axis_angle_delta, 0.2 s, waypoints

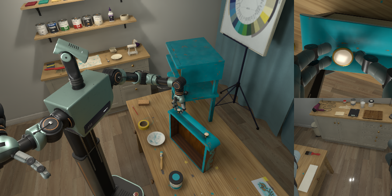R 365 -517 861, 77 -39 -50, -47 -88 -4, 126, tips 0 -75 146, 12 74 147, -12 74 147. L 429 467 331, 0 -1 -100, 90 -45 0, 34, tips 0 26 146, 12 -25 146, -12 -25 146. Camera 809 -561 1324, -41 67 -62, 88 47 -9

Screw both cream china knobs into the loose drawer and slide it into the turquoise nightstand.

right position: 0.0 0.0 0.0; index: 0.0 0.0 0.0; middle: 0.0 0.0 0.0
left position: 0.0 0.0 0.0; rotation: 0.00 0.02 -1.00 2.5; gripper: 2.7; thumb: 0.0 -0.4 0.0; index: 0.0 0.4 0.0; middle: 0.0 0.4 0.0
